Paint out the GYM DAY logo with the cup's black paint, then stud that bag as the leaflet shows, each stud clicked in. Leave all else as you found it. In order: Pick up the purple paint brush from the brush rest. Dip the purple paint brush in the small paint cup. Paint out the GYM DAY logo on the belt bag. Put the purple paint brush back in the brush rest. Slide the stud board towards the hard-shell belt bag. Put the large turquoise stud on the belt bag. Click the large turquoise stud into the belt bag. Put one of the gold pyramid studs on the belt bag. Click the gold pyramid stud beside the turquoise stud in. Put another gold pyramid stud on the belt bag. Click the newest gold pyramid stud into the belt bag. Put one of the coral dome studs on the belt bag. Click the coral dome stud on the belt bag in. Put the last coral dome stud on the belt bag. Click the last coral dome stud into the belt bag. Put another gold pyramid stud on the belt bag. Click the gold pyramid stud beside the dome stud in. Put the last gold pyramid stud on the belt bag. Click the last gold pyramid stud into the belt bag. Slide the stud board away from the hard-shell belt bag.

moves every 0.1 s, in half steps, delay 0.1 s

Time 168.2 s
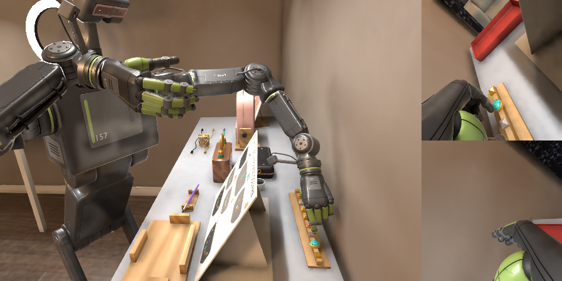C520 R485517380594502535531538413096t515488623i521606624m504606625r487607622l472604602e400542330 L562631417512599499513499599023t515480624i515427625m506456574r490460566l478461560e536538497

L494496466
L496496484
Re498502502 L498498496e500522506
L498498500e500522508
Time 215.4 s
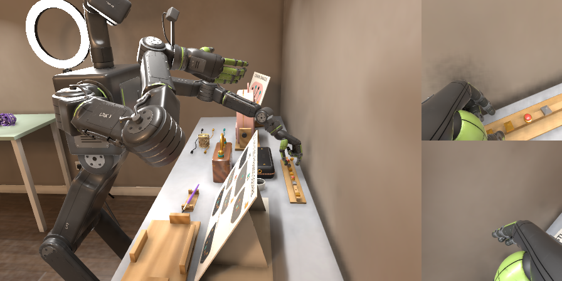C520 R510517463556502583576538447096t515488623i521606624m504606625r487607622l472604602e470541372 L574630516495593463401500514016t515475624i515431626m507457574r490459566l478461559e490560575

hold
L496498498
hold
hold
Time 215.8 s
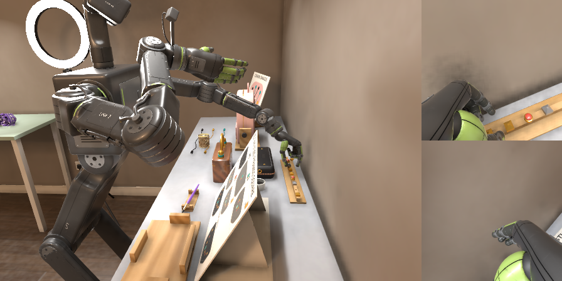C520 R510517463556502583576538448096t515488623i521606624m504606625r487607622l472604602e470541372 L574630515495593463401500514016t515475624i515431626m507457574r490459566l478461559e490561574

hold
hold
hold
L498496502
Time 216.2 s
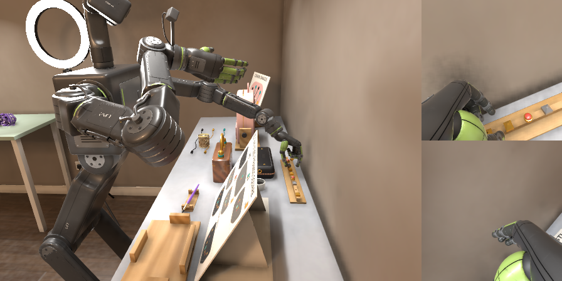C520 R510517463556502583576538447096t515488623i521606624m504606625r487607622l472604602e470541372 L574630516495593463401500514016t515475624i515431626m507457574r490459566l478461559e490561574

hold
L496498500
hold
hold
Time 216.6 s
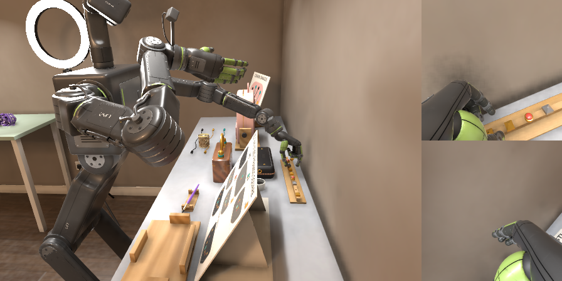C520 R510517463556502583576538447096t515488623i521606624m504606625r487607622l472604602e470541372 L574630516495593463401500514016t515475624i515431626m507457574r490459566l478461559e490561575

L496506484
L492516472
L492520472
L494518480
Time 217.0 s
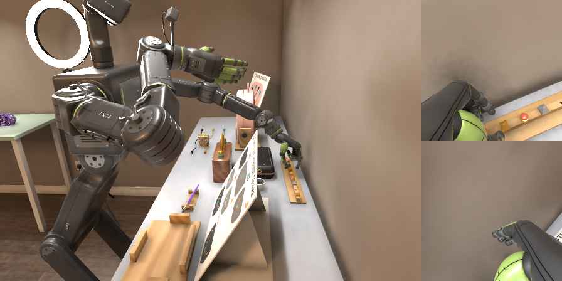C520 R510517463556502583576538447096t515488623i521606624m504606625r487607622l472604602e470541372 L573633512495593463401500514016t515475624i515431626m507457574r490459566l478461559e491562572

L496516490
L498514498
L498508500
hold
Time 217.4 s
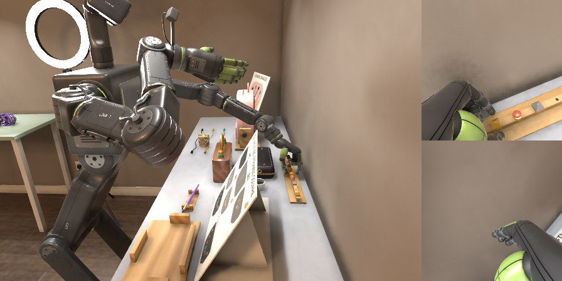C520 R510517463556502583576538447096t515488623i521606624m504606625r487607622l472604602e470541372 L572637511495593463401500514016t515475624i515431626m507457574r490459566l478461559e491564571

hold
hold
Lt500494500i501506500
hold
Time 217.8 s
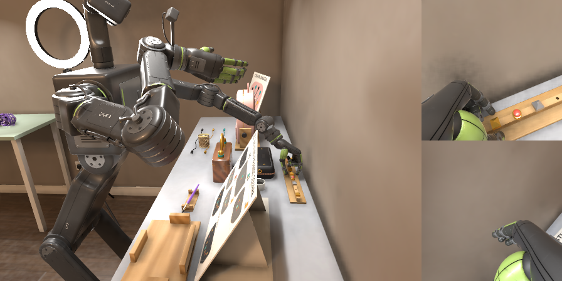C520 R510517463556502583576538447096t515488623i521606624m504606625r487607622l472604602e470541372 L572637511495593463401500514015t515474624i515431626m507457574r490459566l478461559e491564571

Lt500494500i501507500
Lt500495500i500506500
Lt500496500i500506500
Lt500495500
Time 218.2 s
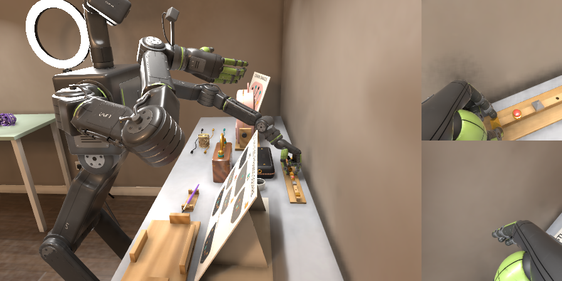C520 R510517463556502583576538448096t515488623i521606624m504606625r487607622l472604602e470541372 L572637511495593463401500514005t515468625i516439626m507457574r490459566l478461559e491564571

Lt500496499i501505498
Lt501492497i502509496m500500497r500500498l501500498
Lt501489495i502513495r500500497
Lt501488496i502511496m500500497r500500497l501499497
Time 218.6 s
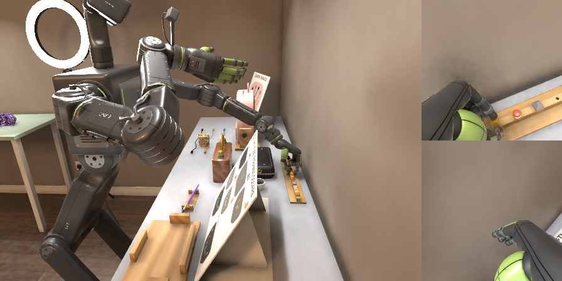C520 R510517463556502583576538448096t515488623i521606624m504606625r487607622l472604602e470541372 L572637511495593463401500514003t515467624i516441625m507456573r490459565l479461558e491564571

L496488500m500500497r500500497
L494470500m500500497r500500497l500500498
L492448506m500500497r500500497l500500498
L486434514e490464532
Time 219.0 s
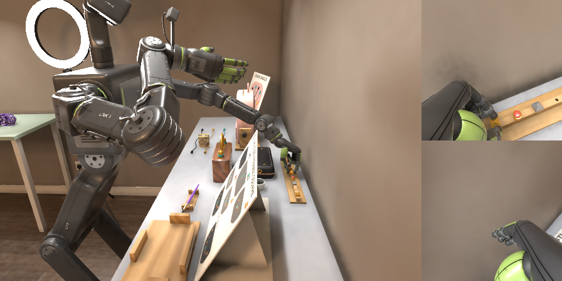C520 R510517463556502583576538447096t515488623i521606624m504606625r487607622l472604602e470541372 L572635511495593463401500514002t515466624i517441625m507456569r490459562l479460556e491563572

L474436528m500500497r500500497l500499498e485460542
L459450549
L447470567m500500497r500499497l500499498
L441488577
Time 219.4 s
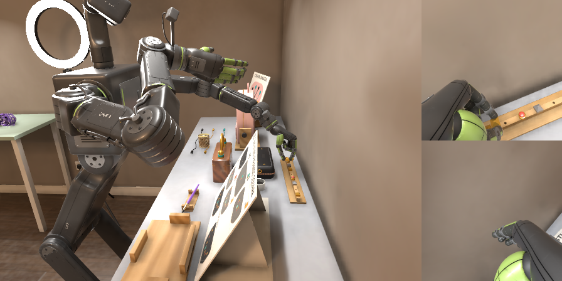C520 R510517463556502583576538448096t515488623i521606624m504606625r487607622l472604602e470541372 L567622517495593463401500513002t515466624i517441625m507456566r490460558l479459553e486555582

L437496579500500500500m500499498l500499498
L435498581m500499498r499499499
L437498581
L437498581
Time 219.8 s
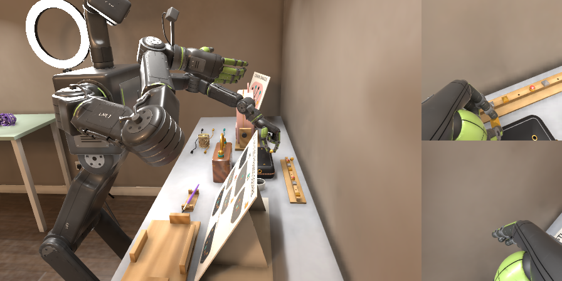C520 R510517463556502583576538448096t515488623i521606624m504606625r487607622l472604602e470542372 L553621537495593463401500513003t515466624i517441625m507455563r490458556l478458551e468551600

L441498575
L447498565500500500500
L459504549
L476510528
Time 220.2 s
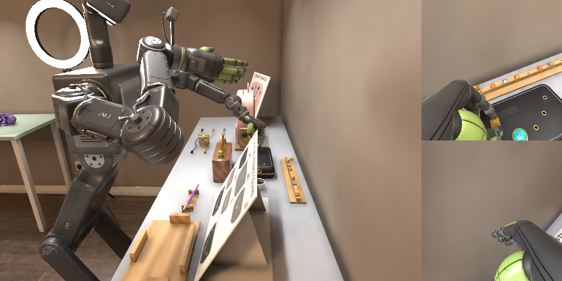C520 R510517463556502583576538448096t515488623i521606624m504606625r487607622l472604602e470542372 L541621553496593463401500513003t515466624i517441625m507455563r490458556l478458551e455548607

L488512512
hold
L498500500
hold
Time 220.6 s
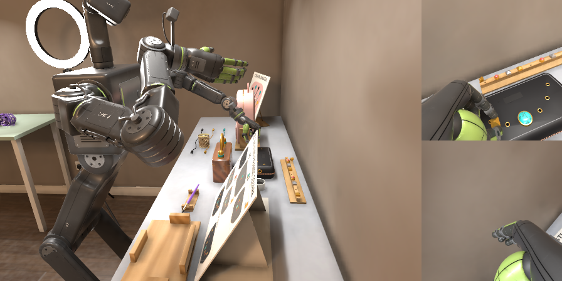C520 R510517463556502583576538447096t515488623i521606624m504606625r487607622l472604602e470542372 L539623556495593463401500513003t515466624i517441625m507455563r490458556l478458551e454548607

Lt503489497r500499500
L496500492
L498506484
L498510478
